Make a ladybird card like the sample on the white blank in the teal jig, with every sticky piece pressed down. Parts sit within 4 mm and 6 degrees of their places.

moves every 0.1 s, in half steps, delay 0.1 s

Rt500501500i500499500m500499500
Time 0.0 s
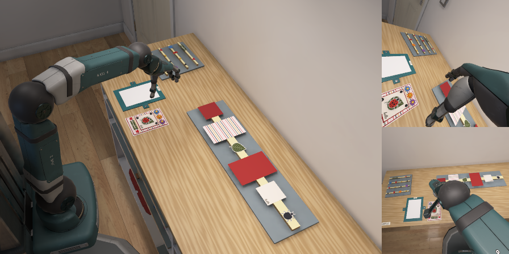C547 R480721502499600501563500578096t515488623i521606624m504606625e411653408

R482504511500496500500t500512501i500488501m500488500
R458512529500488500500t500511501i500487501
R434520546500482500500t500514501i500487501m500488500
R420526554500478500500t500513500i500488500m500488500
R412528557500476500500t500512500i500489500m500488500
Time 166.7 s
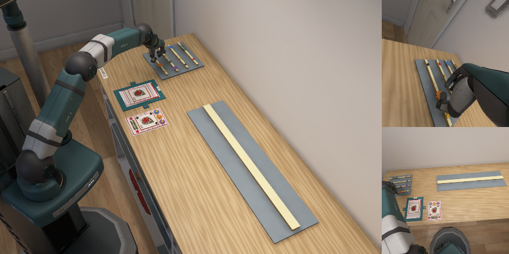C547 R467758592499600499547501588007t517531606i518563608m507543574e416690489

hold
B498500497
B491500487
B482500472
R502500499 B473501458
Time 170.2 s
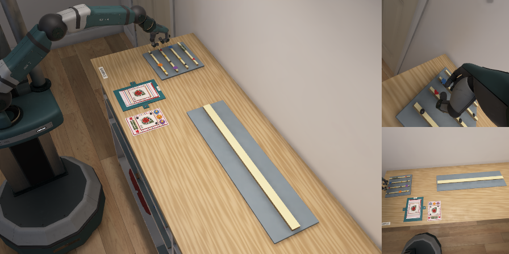C547 R469758620500600500580501559007t517531606i518563608m507543574e378689548

hold
R500502500
R499520504
R500540506
R500544506
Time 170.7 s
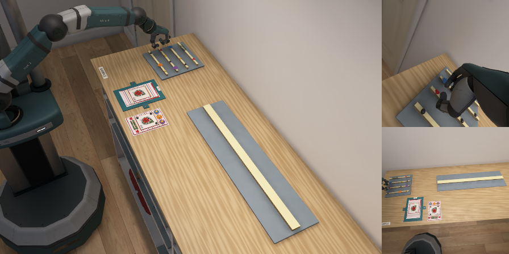C547 R469763620499600500580501559007t517531606i518563608m507543574e379691548

R499532502
R498518501
hold
hold
hold
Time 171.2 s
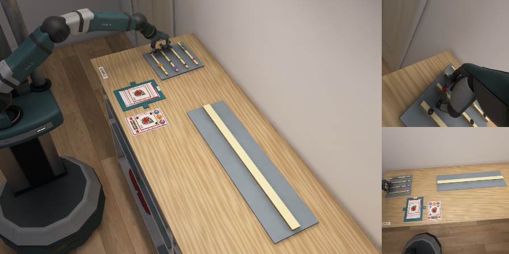C547 R469767621499600500580501560007t517531606i518563608m507543574e380693549

hold
R500498500
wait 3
Rt500505500i501495500
R498500499
Ri501495500
R500500500500500500500i500497500
Rt500497500i500499499
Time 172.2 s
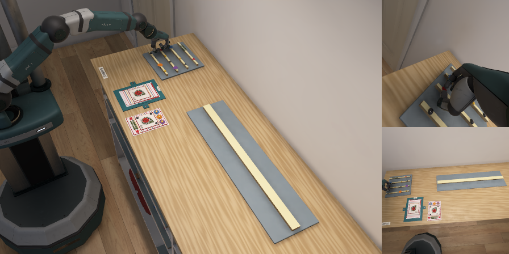C547 R469767621499600500580500560001t517535606i519559608m507543574e379692549

Rt500499499i500498498m500500499
Rm500500497
Ri500497499
Rm500500497
Rt500501500m500500497
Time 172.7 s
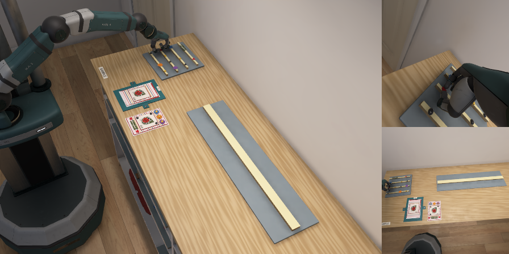C547 R469767621499600500580501560001t517534606i518557607m507543571e380692549

hold
Rt500502499
R498482499m500500499
R497460497
R482456489
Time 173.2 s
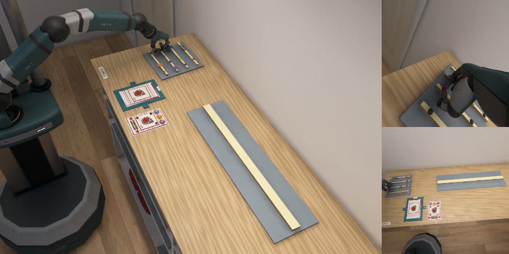C547 R469765621499600500580501560001t517534606i518557608m507544569e379691549

R462466476499498498500
R441482461
R425492451
R418498447
R415500445
